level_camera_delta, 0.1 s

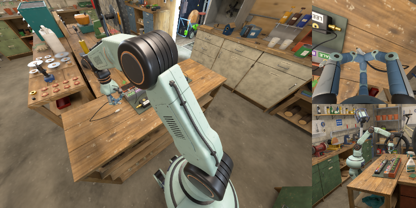R -240 489 407, 10 99 -10, -88 4 -47, 1, tips 0 -7 130, 9 3 133, -9 3 133. Base. Camera 1510, 0 78 63, 100 0 0

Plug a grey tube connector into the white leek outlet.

R532494522487510524499t500508495i484493487m516493487 B500500500
